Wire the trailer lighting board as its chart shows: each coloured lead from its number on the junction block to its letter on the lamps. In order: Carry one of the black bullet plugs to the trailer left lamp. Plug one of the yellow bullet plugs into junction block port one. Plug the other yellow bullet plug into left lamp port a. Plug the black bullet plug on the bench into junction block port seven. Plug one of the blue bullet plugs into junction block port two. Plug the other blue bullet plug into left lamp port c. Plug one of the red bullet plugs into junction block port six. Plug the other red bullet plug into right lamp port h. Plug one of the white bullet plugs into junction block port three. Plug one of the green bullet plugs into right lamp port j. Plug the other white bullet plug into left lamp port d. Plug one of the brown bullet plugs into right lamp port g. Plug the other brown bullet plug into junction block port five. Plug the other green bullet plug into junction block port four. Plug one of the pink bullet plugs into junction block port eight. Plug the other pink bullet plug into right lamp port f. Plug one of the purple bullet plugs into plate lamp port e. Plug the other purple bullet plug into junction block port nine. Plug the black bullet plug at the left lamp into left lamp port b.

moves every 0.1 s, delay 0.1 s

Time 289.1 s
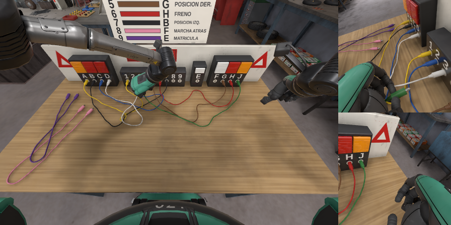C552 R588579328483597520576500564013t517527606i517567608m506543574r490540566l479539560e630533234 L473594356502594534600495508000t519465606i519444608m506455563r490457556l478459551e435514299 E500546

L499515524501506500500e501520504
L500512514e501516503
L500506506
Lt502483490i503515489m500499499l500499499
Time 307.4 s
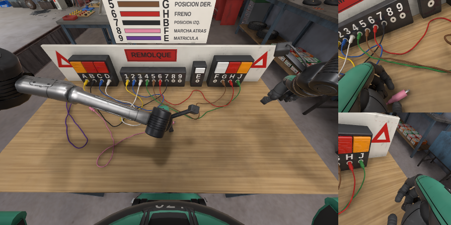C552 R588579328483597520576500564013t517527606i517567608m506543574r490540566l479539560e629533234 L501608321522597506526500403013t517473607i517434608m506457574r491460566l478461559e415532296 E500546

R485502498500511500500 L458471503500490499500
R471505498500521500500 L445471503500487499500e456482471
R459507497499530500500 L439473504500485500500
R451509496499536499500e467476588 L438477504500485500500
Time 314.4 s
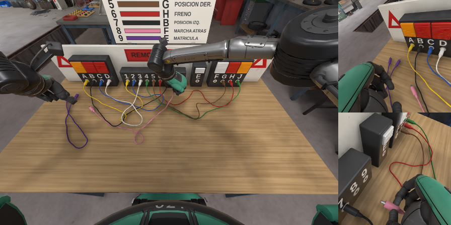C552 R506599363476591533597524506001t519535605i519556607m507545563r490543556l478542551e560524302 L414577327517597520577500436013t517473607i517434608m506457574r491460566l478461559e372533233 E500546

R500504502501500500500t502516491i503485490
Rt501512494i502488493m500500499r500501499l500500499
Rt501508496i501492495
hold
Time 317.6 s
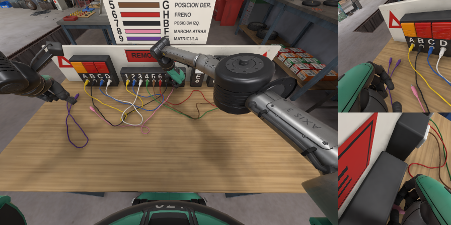C552 R506606380475595520596526496000t516536605i519556608m507545563r489543555l477542551e535540300 L414577328517597520577500436013t517473607i517434608m506457574r491460566l478461559e373533234 E500546

R498500508
R499500507 L500501503500500500500
R500500506
R501500506
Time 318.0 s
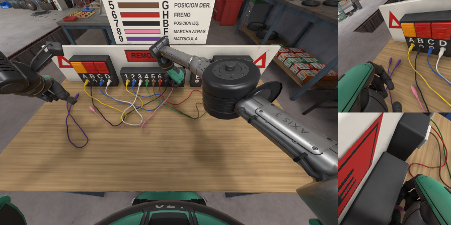C552 R505606381476595520596526495000t514537604i518557608m507545563r489543555l477542551e529541298 L414577328517596520577500436013t517473607i517434608m506457574r491460566l478461559e372533234 E500546

R502500506
L499502503
hold
hold
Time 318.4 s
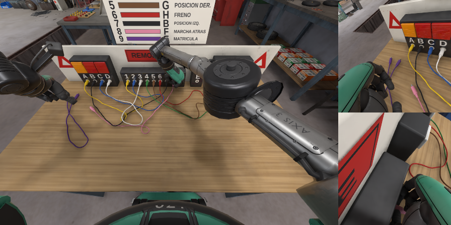C552 R505606381476595520596526495000t514537604i518557608m507545563r489543555l477542551e530541298 L414577328517596520577500436013t517473607i517434608m506457574r491460566l478461559e372533234 E500546

hold
R501500504
R501500501t505514493i504484490
R501500500t501505498i501494497
R501500499500499499500t499500500i500500501e511501504
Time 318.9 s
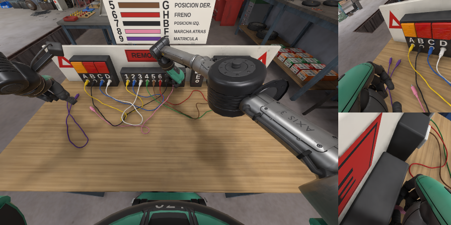C552 R505606381476595520596526495000t515536605i518557608m507545563r489543555l477542551e534540300 L414577328517596520577500436013t517473607i517434608m506457574r491460566l478461559e373533234 E500546

R500501496501498497500t499499500i500501500e513504503
R500502491503496494500i500499500e519506504
R500503487505495492500t500499499i500500499e522506504
R500503485505496493500t499498499i500501499e520507503
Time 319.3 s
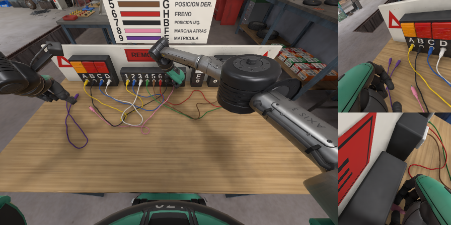C552 R506606378479595522598522498002t514535605i518559609m507545563r489543555l477542551e540541300 L414577327517597520577500436013t517473607i517434608m506457574r491460566l478461559e373533233 E500546

R500502490503497496500
hold
R500499500t502500501i500501500m500499505r500499502l500500502
Rt504501502i500498500m500498512r501497511l501497509
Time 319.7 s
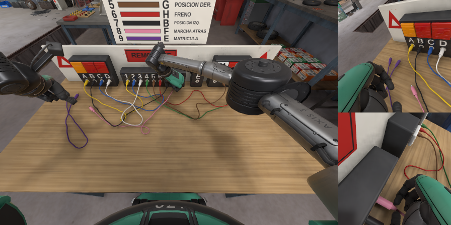C552 R506607375484595525599516503004t513533604i518560608m507545563r489543555l477542551e546543301 L414577327517597520577500436013t517473607i517434608m506457574r491460566l478461559e373533233 E500546

Rt504503502i501495500
Rt502504501
Ri501495500
Rt500501500i500495500l501500500
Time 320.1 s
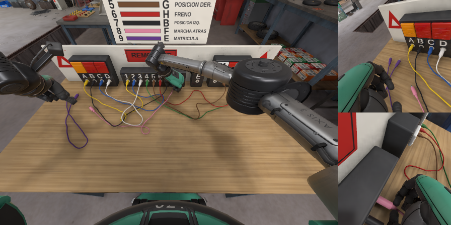C552 R506607375484595525599516503000t517535606i519556608m507543574r490540566l478539559e546542301 L414577327517597520577500436013t517473607i517434608m506457574r491460566l478461559e373533233 E500546

Rt501501498i500497498m500500499
Rt502511494i502489493m500500497r500500497l501500498
Rt503520488i504482487l500500497
Rt503522486i504481486m500500497r500500497l501500497
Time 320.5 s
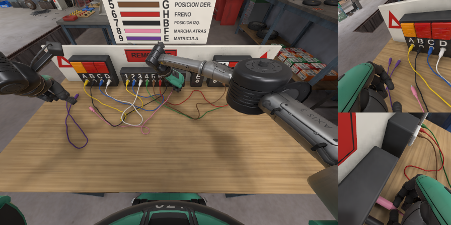C552 R506607375484595525599516503000t518536606i519553607m507543573r490540566l479539559e546542301 L414577327517597520577500436013t517473607i517434608m506457574r491460566l478461559e373533233 E500546

Rt503520487m500500497r500500497l501500497
Rt503520487m500500497r500500497
R500499502m500500497r500500497l500500498
R500499503m500500497r500500497l500500498
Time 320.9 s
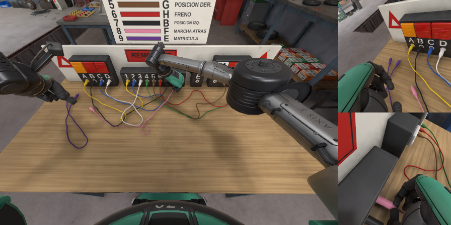C552 R506607375484595525599516503000t518538605i519553607m507544569r491540561l480539555e546542301 L414577327517597520577500436013t517473607i517434608m506457574r491460566l478461559e373533233 E500546

R499499505
R500499506m500500497r500501497l500501498
R501500507
R502500508501500499500i504481486m500500497l500501498
